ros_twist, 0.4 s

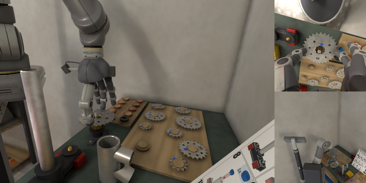R 341 -216 100, 0 0 -100, 55 84 0, 90, tips 0 -57 176, 30 95 176, 0 56 178, -30 95 176. Camera 259 -678 320, 43 85 -31, 90 -44 4

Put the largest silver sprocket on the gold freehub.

twist: {linear: {x: -0.004, y: -0.006, z: -0.001}, angular: {x: 0.00, y: 0.02, z: 0.00}}
gripper: {position: 0.075}
thumb: {thumb_x: 0.000, thumb_y: 0.000, thumb_z: 0.000}
index: {index_x: 0.000, index_y: 0.000, index_z: 0.000}
middle: {middle_x: 0.000, middle_y: 0.000, middle_z: 0.000}
ring: {ring_x: 0.000, ring_y: 0.000, ring_z: 0.000}
